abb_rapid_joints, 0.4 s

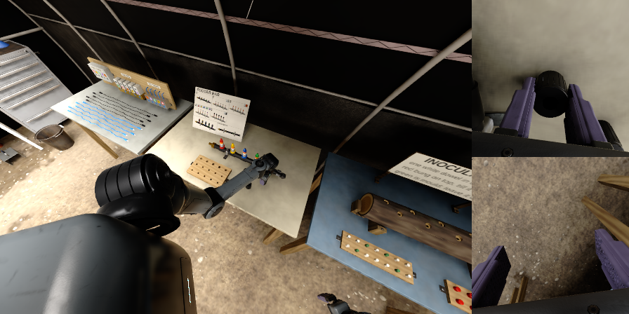R joints 7 -2 -10 92 -2 -99 12, 468 -163 925, 0 0 -100, 0 100 0, 94. L joints 13 6 24 72 -7 -86 108, 469 437 851, 0 0 -100, -81 -58 0, 34. Torso joints 597. Base. Head 73 55. Camera 181 69 1719, 16 55 -82, 96 -29 0
T_ROB_R: MoveAbsJ [7.3,-1.6,-10.4,91.7,-1.7,-99.2,12.2], vmax, fine, tool0;
T_ROB_R: g_MoveTo 94.0;
T_ROB_L: MoveAbsJ [12.7,6.2,24.3,71.5,-7.0,-85.7,107.5], vmax, fine, tool0;
T_ROB_L: g_MoveTo 34.0;
Set_torso [596.6];
Set_base [0.0,0.0,0.0];
Set_head [73.4,54.9];

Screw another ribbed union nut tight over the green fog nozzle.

T_ROB_L: MoveAbsJ [12.5,5.2,23.2,77.2,3.6,-90.6,118.3], vmax, fine, tool0;
T_ROB_L: g_MoveTo 29.3;
Set_base [-0.1,0.1,0.0];
